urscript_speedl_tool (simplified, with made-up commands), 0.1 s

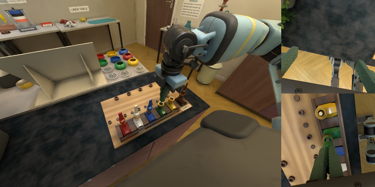R 99 303 266, -1 100 0, 47 0 -88, 6. L -375 204 40, 0 100 0, 88 0 48, 110. Base. Head -29 48. Camera 466, 0 74 67, 100 0 0

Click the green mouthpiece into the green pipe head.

right: speedl(in_tool([-0.002, 0.002, 0.034, -0.02, -0.07, 0.02]), a=5)
right: rq_move(255)
left: speedl(in_tool([0.000, 0.000, 0.000, 0.00, 0.00, 0.00]), a=5)
left: rq_move(0)
set_base([0.000, 0.000, 0.00])
set_head([0.00, 0.00])
